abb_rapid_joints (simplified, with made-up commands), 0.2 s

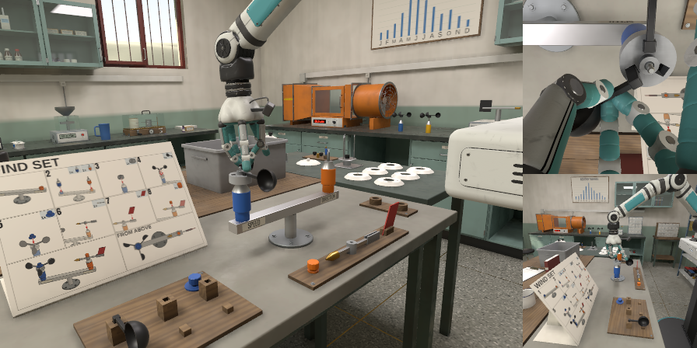R joints -15 41 84 -1 58 -23, 645 159 231, -4 -2 -100, 77 63 -5, 2, tips 0 -8 145, 100 -32 140, 5 8 147, -6 7 148, -100 -32 140. Torso joints 796. Base. Camera -9 616 380, 77 -60 -22, -62 -79 -3
MoveAbsJ [-15.4,41.0,83.9,-0.8,57.6,-23.3], v10, fine, tool0;
g_MoveTo 2.2;
Set_thumb [0.0,-8.1,145.4];
Set_index [100.1,-32.3,140.0];
Set_middle [5.1,8.0,146.8];
Set_ring [-6.1,7.5,147.5];
Set_little [-99.8,-32.1,140.2];
Set_torso [795.6];
Set_base [0.0,0.0,0.0];

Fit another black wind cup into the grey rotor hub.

MoveAbsJ [-15.0,39.9,86.2,0.1,54.1,-25.2], v50, fine, tool0;
g_MoveTo 10.1;
Set_thumb [0.0,12.7,130.0];
Set_index [100.0,-32.2,140.2];
Set_middle [-8.6,-11.2,130.8];
Set_ring [6.1,-8.6,134.4];
Set_little [-100.3,-32.7,140.0];
Set_base [0.2,0.0,0.0];
